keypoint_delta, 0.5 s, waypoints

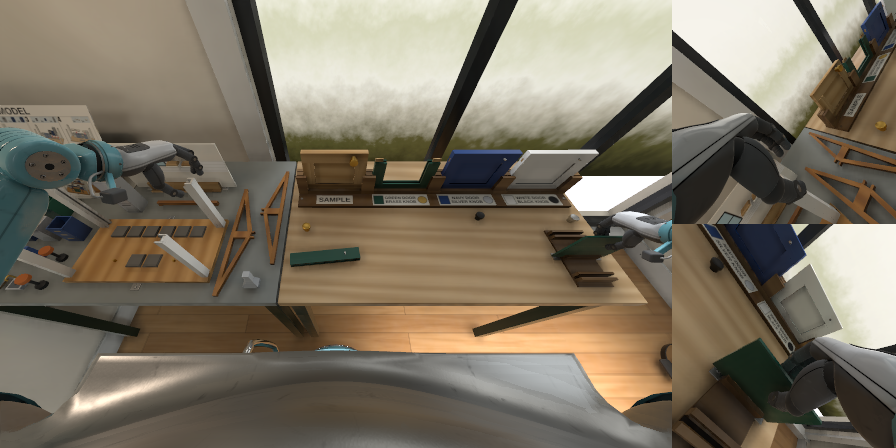R 738 532 301, 25 97 0, 0 0 100, 14, tips 16 33 124, 24 62 125, 7 61 125. L -340 370 367, 8 98 19, -37 21 -90, 48, tips 15 -15 124, 24 -79 125, 6 -78 125. Base. Head 0 56. Camera 632, 0 83 56, 100 0 0

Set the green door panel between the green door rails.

R500501500500500514500500486t499508500i500493500m500490500 L499500500500501496503499504t501499500i500499500m500500500 B500500500
